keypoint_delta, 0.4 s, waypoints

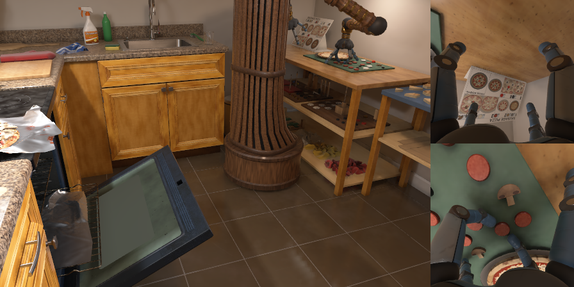R 951 543 2558, 1 100 0, -37 0 93, 42, tips 0 -31 163, 146 0 158, 0 30 162, -144 0 159. L 668 407 3017, 36 81 47, -91 41 -2, 195, tips 0 110 179, 110 0 179, 0 -110 179, -110 0 179. Base. Camera 1353, 0 43 90, 100 0 0

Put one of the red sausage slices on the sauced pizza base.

R501499499494500509501499491t500505500i501500500m500495500r497500498 L500500500 B500500500
